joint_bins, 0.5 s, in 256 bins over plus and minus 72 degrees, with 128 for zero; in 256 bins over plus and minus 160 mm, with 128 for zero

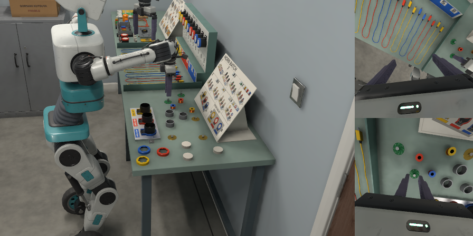R joints 104 7 -110 80 107 -75 76, 482 0 57, 0 0 -100, -14 -99 0, 32. L joints 145 50 -127 94 -57 97 -116, 434 314 272, -1 0 -100, 50 -87 0, 128. Torso joints 343. Base. Camera -80 -1683 937, 30 81 -50, 95 -32 5

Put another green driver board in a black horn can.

123 127 126 128 124 132 129 64 128 128 128 128 128 128 128 255 128 128 128 128
